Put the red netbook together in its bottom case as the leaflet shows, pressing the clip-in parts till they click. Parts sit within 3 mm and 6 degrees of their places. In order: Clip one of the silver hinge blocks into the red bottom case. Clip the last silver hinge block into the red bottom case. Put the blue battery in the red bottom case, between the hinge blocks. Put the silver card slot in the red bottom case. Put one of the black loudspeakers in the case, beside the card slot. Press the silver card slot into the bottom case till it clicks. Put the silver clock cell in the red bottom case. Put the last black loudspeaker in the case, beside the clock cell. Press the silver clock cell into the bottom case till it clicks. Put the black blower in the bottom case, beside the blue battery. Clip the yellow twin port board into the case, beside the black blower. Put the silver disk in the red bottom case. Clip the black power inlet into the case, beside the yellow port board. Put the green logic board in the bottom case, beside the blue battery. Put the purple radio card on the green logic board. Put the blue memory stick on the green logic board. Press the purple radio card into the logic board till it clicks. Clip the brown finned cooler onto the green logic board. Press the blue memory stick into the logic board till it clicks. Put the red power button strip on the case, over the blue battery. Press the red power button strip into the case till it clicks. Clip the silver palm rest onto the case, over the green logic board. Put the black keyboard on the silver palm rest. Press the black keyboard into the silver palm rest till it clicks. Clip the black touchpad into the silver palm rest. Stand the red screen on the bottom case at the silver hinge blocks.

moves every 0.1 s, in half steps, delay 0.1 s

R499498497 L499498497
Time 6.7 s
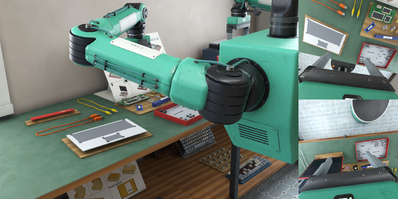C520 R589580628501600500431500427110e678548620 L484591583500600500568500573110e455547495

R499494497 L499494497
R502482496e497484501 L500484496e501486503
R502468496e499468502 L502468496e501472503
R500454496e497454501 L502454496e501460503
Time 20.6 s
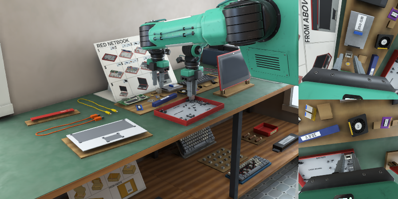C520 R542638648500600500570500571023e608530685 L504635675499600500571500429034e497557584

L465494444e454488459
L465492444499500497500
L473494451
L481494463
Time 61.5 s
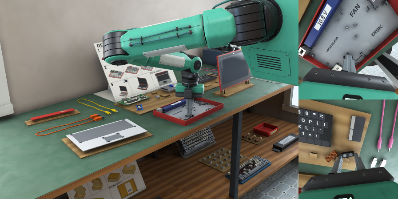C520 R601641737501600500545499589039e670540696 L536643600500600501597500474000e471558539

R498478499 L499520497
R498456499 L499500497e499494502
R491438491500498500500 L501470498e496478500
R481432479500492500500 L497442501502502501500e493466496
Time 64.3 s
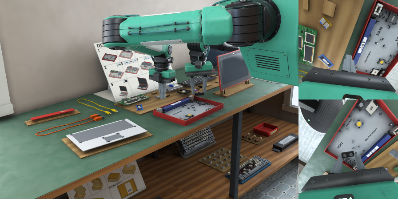C520 R545628619503600505402504479039e599533679 L509634626500600500579500439000e471547546

R483532409494424504500e441526457
R487530424496434503500
R494524445497450501500
R498514463497466501500
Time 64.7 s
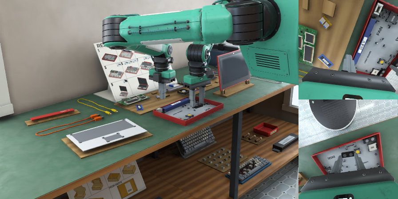C520 R542635602501600502424502435039e587538670 L509634626500600500579500439000e471547546

R500506482497482501500
hold
hold
hold
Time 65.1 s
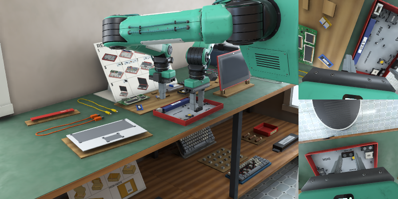C520 R542636600500600501429501429039e586539669 L509634626500600500579500439000e471547546

hold
R504500500 L504498500
R506500501
hold
hold
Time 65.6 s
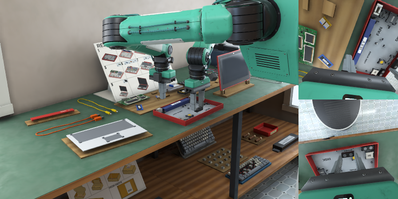C520 R542636600500600501429501429039e586539669 L509634626500600500579500439000e471547547

hold
R502510501
R503520499502500501500 L502498501
R503522499
R500518500
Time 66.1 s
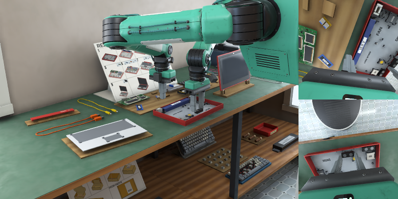C520 R542639600500600502429501429039e586541668 L509634626500600500579500439000e471547547

R502516501
R503514499
R503512499
R503512499
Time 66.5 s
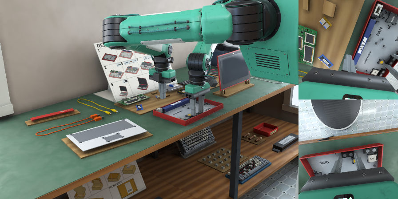C520 R542642600500600502429501429039e586543668 L509634626500600500579500439000e471547547

hold
R502500501
hold
L503498499
hold
hold
R503498499
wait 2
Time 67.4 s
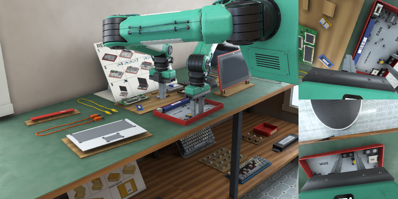C520 R542643600500600502429501429039e585544668 L509634626500600500579500439000e471547547

hold
R502498501500500500510
R502498501500500500506
hold
hold
